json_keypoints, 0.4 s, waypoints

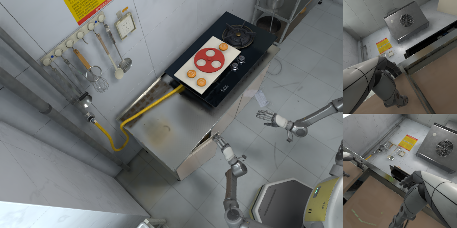R 513 -369 488, 82 7 -57, 57 5 82, 104, tips 9 -10 133, 25 112 135, 6 113 135, -11 113 131. L 705 -109 463, 89 -33 -31, -29 12 -95, 60, tips 13 -15 134, 26 -91 135, 7 -91 137, -11 -91 131. Base. Camera 573 388 1953, 31 -31 -90, -85 -52 -11
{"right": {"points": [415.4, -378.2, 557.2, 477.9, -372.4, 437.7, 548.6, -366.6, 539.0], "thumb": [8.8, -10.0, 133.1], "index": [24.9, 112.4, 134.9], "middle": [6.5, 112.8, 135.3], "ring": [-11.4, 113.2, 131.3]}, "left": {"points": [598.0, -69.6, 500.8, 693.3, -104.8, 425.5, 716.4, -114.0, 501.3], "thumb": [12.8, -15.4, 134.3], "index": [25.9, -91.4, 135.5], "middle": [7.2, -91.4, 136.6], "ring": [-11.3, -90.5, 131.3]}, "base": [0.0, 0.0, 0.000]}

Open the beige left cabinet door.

{"right": {"points": [416.4, -378.2, 556.7, 478.7, -372.4, 437.0, 549.6, -366.6, 538.2], "thumb": [8.8, -9.9, 133.1], "index": [24.9, 112.2, 134.9], "middle": [6.5, 112.7, 135.4], "ring": [-11.4, 113.0, 131.4]}, "left": {"points": [542.1, -17.2, 506.2, 627.7, -60.5, 427.9, 650.8, -72.2, 483.7], "thumb": [12.6, -15.3, 134.2], "index": [23.9, -70.2, 133.1], "middle": [6.2, -71.8, 131.9], "ring": [-11.4, -72.3, 128.4]}}
